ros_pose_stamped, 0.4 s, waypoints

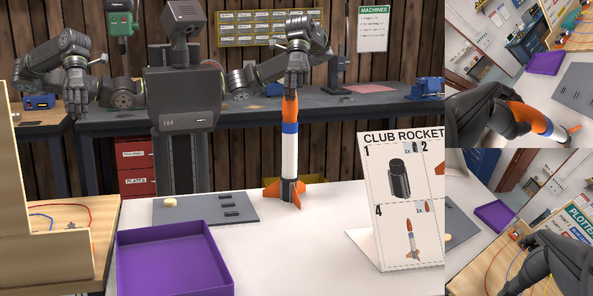R 440 -316 287, 0 0 -100, 100 0 0, 81, tips 13 -10 103, 18 89 104, 3 90 105, -11 90 102, -24 88 86. L 537 234 308, 0 -2 -100, -91 42 -1, 27, tips 13 -18 104, 20 -58 105, 4 -57 105, -8 -36 47, -18 -35 43. Base. Camera 1682 -209 533, -94 20 -29, 22 97 -3
right_pose: {position: {x: 0.4396, y: -0.3157, z: 0.2866}, orientation: {x: -0.707, y: -0.707, z: 0.001, w: 0.000}}
right_gripper: {position: 0.0806}
right_thumb: {thumb_x: 0.0126, thumb_y: -0.0103, thumb_z: 0.1033}
right_index: {index_x: 0.0177, index_y: 0.0890, index_z: 0.1043}
right_middle: {middle_x: 0.0033, middle_y: 0.0895, middle_z: 0.1052}
right_ring: {ring_x: -0.0105, ring_y: 0.0900, ring_z: 0.1022}
right_little: {little_x: -0.0237, little_y: 0.0879, little_z: 0.0857}
left_pose: {position: {x: 0.5371, y: 0.2338, z: 0.3081}, orientation: {x: 0.536, y: -0.844, z: 0.010, w: 0.005}}
left_gripper: {position: 0.0267}
left_thumb: {thumb_x: 0.0130, thumb_y: -0.0184, thumb_z: 0.1043}
left_index: {index_x: 0.0204, index_y: -0.0580, index_z: 0.1055}
left_middle: {middle_x: 0.0042, middle_y: -0.0573, middle_z: 0.1055}
left_ring: {ring_x: -0.0081, ring_y: -0.0357, ring_z: 0.0472}
left_little: {little_x: -0.0182, little_y: -0.0350, little_z: 0.0426}
base: {forward: 0.0000, left: 0.0000, turn_left: 0.000}

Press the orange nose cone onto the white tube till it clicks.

right_pose: {position: {x: 0.4395, y: -0.3154, z: 0.2867}, orientation: {x: -0.707, y: -0.707, z: 0.001, w: 0.000}}
right_thumb: {thumb_x: 0.0125, thumb_y: -0.0103, thumb_z: 0.1033}
right_index: {index_x: 0.0178, index_y: 0.0890, index_z: 0.1043}
right_middle: {middle_x: 0.0033, middle_y: 0.0895, middle_z: 0.1053}
right_ring: {ring_x: -0.0106, ring_y: 0.0899, ring_z: 0.1022}
left_pose: {position: {x: 0.5374, y: 0.2342, z: 0.3055}, orientation: {x: 0.536, y: -0.844, z: 0.010, w: 0.005}}
left_gripper: {position: 0.0116}
left_thumb: {thumb_x: 0.0158, thumb_y: -0.0460, thumb_z: 0.0947}
left_index: {index_x: 0.0179, index_y: -0.0419, index_z: 0.1003}
left_middle: {middle_x: 0.0047, middle_y: -0.0439, middle_z: 0.1000}
left_ring: {ring_x: -0.0082, ring_y: -0.0354, ring_z: 0.0474}
left_little: {little_x: -0.0179, little_y: -0.0350, little_z: 0.0426}
base: {forward: 0.0000, left: -0.0001, turn_left: 0.000}
